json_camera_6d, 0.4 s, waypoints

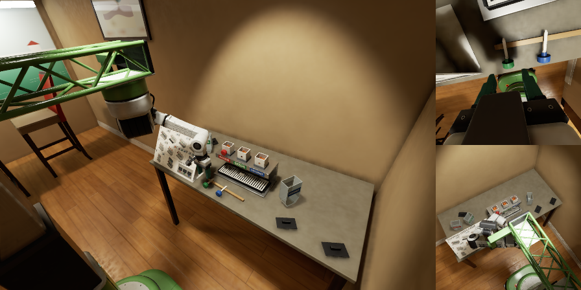R -81 172 1157, 8 83 55, 76 31 -58, 57. Base. Camera 890, -8 -83 -55
{"arm": {"position": [-0.081, 0.172, 1.157], "rotation": [0.650, -0.464, 0.601, 0.755, 0.311, -0.577], "gripper": 0.057}, "base": [0.000, 0.000, 0.000]}

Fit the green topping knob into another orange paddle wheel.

{"arm": {"position": [-0.079, 0.250, 1.204], "rotation": [0.663, -0.459, 0.591, 0.745, 0.323, -0.584], "gripper": 0.057}, "base": [0.000, 0.000, 0.000]}
